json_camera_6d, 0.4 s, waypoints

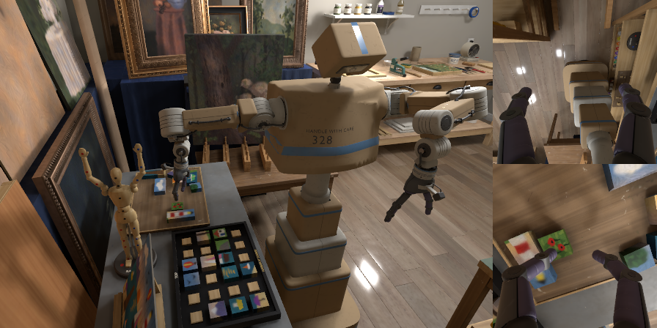R -300 132 1412, -15 84 52, 21 -49 85, 53, tips 0 -35 146, 0 34 147. L 509 158 986, -2 86 51, -97 11 -23, 126, tips 0 75 146, 0 -74 147. Base. Camera 1648, 2 -86 -50
{"right": {"position": [-0.300, 0.132, 1.412], "rotation": [-0.966, -0.235, 0.105, 0.211, -0.491, 0.846], "gripper": 0.053, "thumb": [0.000, -0.035, 0.146], "index": [0.000, 0.034, 0.147]}, "left": {"position": [0.509, 0.158, 0.986], "rotation": [0.255, 0.493, -0.832, -0.967, 0.114, -0.228], "gripper": 0.126, "thumb": [0.000, 0.075, 0.146], "index": [0.000, -0.074, 0.147]}, "base": [0.000, 0.000, 0.000]}

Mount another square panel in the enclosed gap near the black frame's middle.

{"right": {"position": [-0.341, 0.061, 1.550], "rotation": [-0.963, -0.086, -0.255, -0.180, -0.499, 0.848], "gripper": 0.053, "thumb": [0.000, -0.035, 0.146], "index": [0.000, 0.034, 0.147]}, "left": {"position": [0.509, 0.158, 0.986], "rotation": [0.255, 0.492, -0.832, -0.967, 0.115, -0.228], "gripper": 0.126, "thumb": [0.000, 0.075, 0.146], "index": [0.000, -0.074, 0.147]}, "base": [0.000, 0.000, 0.000]}
